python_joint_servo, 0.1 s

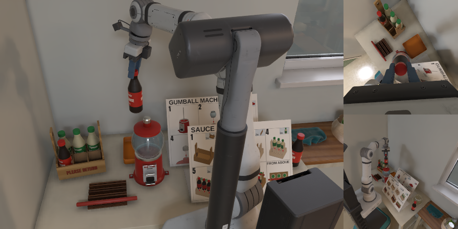R joints -17 7 86 6 77 -32, 530 165 475, 15 16 -98, 74 -67 1, 28. Torso joints 466. Base. Camera -440 413 943, 78 -32 -54, -37 -93 1
arm.servo_j([-0.289, 0.116, 1.493, 0.111, 1.342, -0.557])
arm.gripper.move(0.028)
torso.move(0.466)
base.move(0.000, 0.000, 0.000)

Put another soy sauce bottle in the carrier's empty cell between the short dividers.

arm.servo_j([-0.387, 0.210, 1.384, 0.094, 1.344, -0.456])
arm.gripper.move(0.001)
